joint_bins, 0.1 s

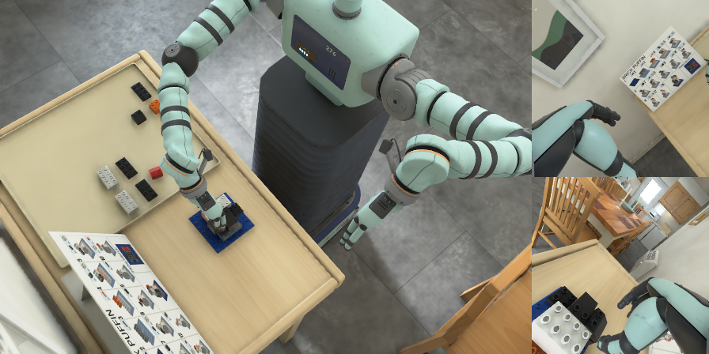R joints 75 17 -60 62 111 -72 -16, 515 89 975, -3 0 -100, 7 100 0, 29, tips 12 11 104, 12 68 105, 5 36 62. L joints 21 111 14 108 132 -93 56, 399 395 1288, 0 0 -100, -100 0 0, 81, tips 13 10 103, 18 -89 104, 3 -90 105. Torso joints 309. Base. Camera 876 514 2324, -36 -28 -89, -72 69 7

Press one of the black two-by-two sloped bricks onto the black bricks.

129 125 127 126 126 130 128 91 128 128 128 128 128 128 128 128 128 128 128 128 128 128 128 128 255 128 128 128 128 128 128 128 128 128 128 128 128 128
